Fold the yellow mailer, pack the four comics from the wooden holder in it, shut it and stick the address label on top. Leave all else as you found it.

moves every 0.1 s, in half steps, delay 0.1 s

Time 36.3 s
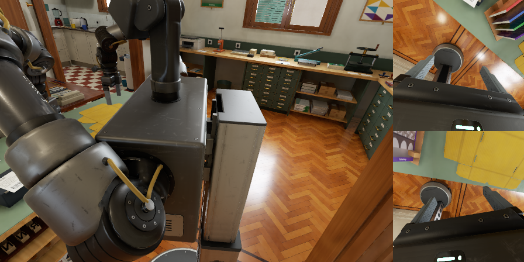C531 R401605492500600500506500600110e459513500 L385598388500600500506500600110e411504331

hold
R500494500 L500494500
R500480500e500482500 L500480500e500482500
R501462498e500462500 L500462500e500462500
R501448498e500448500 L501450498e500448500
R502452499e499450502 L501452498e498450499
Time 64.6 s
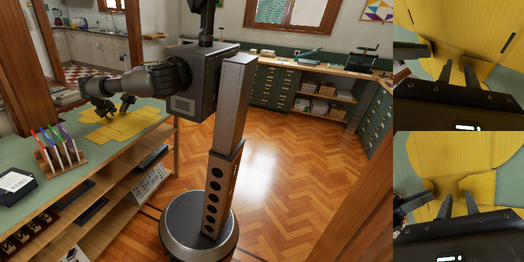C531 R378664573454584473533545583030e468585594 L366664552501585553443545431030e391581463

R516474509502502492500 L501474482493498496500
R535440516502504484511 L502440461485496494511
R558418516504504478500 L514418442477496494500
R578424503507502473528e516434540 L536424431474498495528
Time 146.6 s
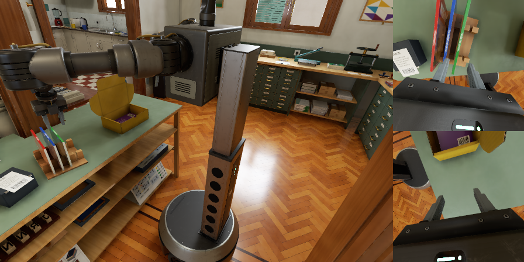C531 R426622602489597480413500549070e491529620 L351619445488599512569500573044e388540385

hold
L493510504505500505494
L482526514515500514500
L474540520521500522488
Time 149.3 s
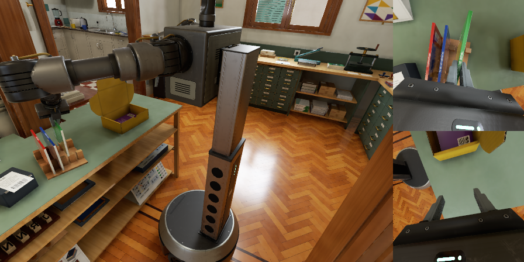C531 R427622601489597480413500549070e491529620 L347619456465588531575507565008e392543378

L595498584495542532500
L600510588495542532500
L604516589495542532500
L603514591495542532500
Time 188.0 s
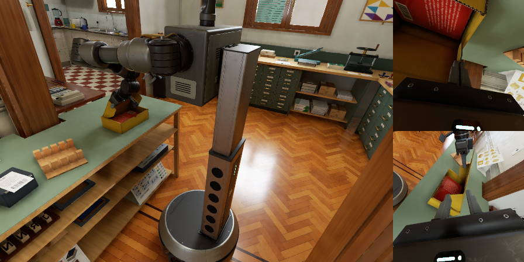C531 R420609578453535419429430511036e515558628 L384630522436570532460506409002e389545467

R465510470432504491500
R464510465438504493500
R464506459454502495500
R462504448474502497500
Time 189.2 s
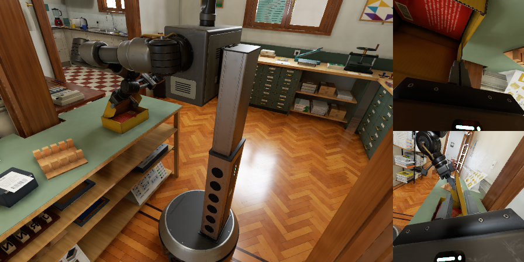C531 R410611566451500413427446541015e507579617 L384630522436570532460506409002e389545467

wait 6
R498500501
hold
hold
hold
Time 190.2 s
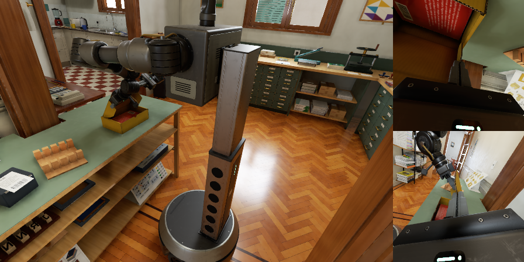C531 R410611566452500412426446540002e507579617 L383630522436570532460506409002e389545467

L500500500500500500500
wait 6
R500502500
L500500500500500500522
hold
R498502499500500500500
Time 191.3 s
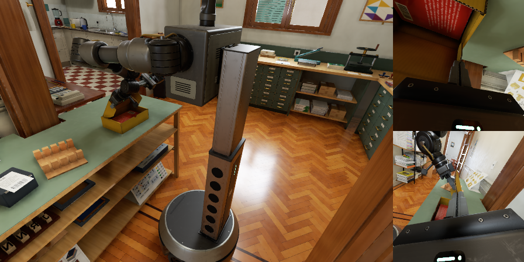C531 R410611566452500413427446541002e507579617 L383630522436570532460505409016e389545467

hold
L504496495501500498500
L513478477500502494500e495458496
L515462452501504490491e487428480
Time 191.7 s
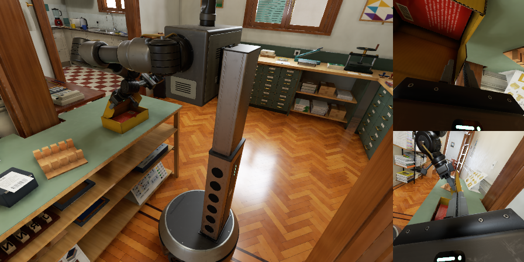C531 R410611566452500413427445540002e507579617 L385629521438571532460506409024e388544467

L497464427502510486500e462430413
L472480415503512480486e445462331
L442494424505514474500
R501504498503500505500 L425500448507514473500
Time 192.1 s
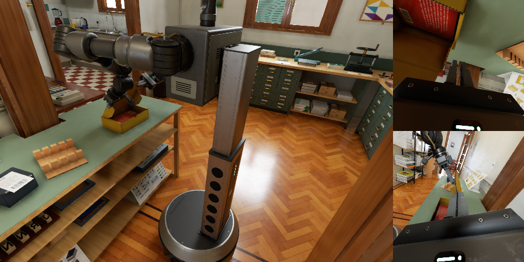C531 R410611566452500412427445540002e506579617 L381624507448577537455512412010e380534443

R510512492513500522500 L410506488507516473500
R522522487524500542500 L400508518509518474490
R529530485531500554500 L394512539509518474500
R529534485533500559500e512506503 L398520545509518474500e501516498
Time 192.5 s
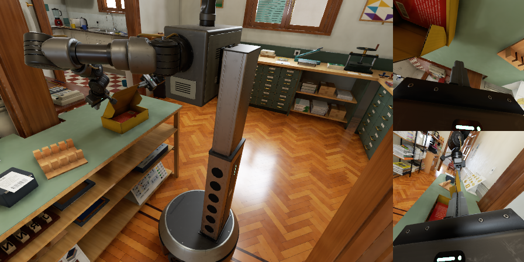C531 R413614564451500413441427533002e509580617 L364626507466583545449524417000e379538421

R525534486533500561500 L419534552507518475500
R522536487535500562500 L444550561507516475500
R520536489535500562500 L474570572507516475500
R517538490535500562500 L495584579507516475500
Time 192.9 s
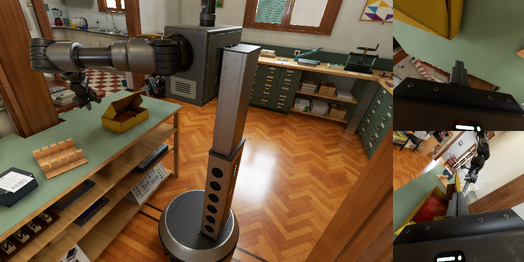C531 R417620562451500413473405515002e511581617 L353634518485585551446536424000e379544430

R517540492535500562500 L506592583507516473500
R514538494533500559500 L510586575506514477500
R512538493533500561500 L507556550504510485500
R510538494535500562500 L504526524
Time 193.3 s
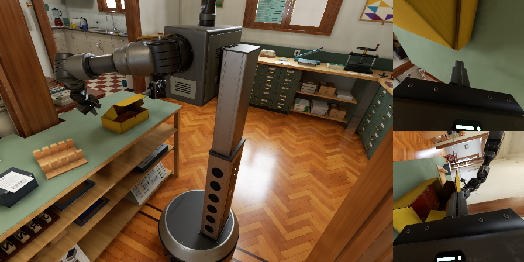C531 R420626560451500413511401494002e510583616 L354649531503584555446547431000e384558449

R505538495535500562500
R503532497535502560500
R499530498535502560500
R496524501535500562500
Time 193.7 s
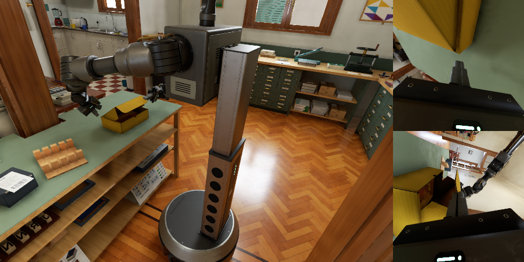C531 R421633560451500413547416474002e508585614 L354650532504583555446548431000e385559450

R493524502533500561500
R493520502532500557500
R493512502524500542500
R493502502
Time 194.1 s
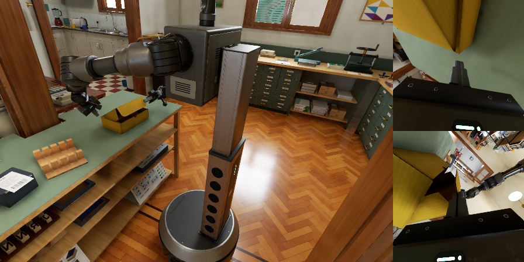C531 R420636561451499413572444460002e505587611 L354650532504583555446548431000e385559450

R498488499495500488500
R500478500480500461500
R501470498471500446500
R500470500468500441500
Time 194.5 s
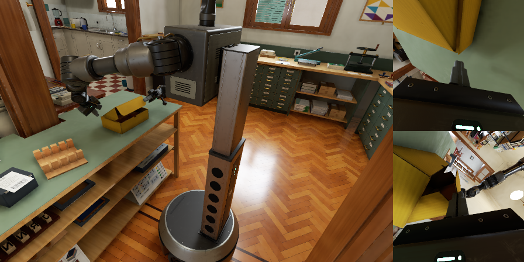C531 R419633561451500413561429466002e506585613 L354650532504583555446548431000e385559450

R498466501468500441500
R495466503467500441500
R493466504468500443500
R493468502469500446528
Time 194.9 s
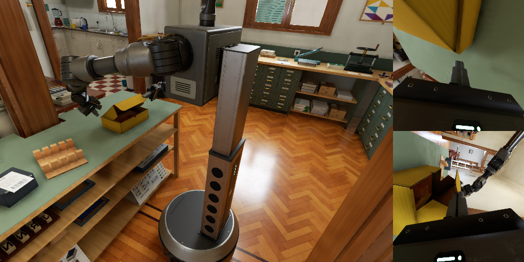C531 R419627561451500413529406484002e509583615 L354650532504583555446548431000e385559450

R495478503480500466500
R498490501492500485500
hold
hold
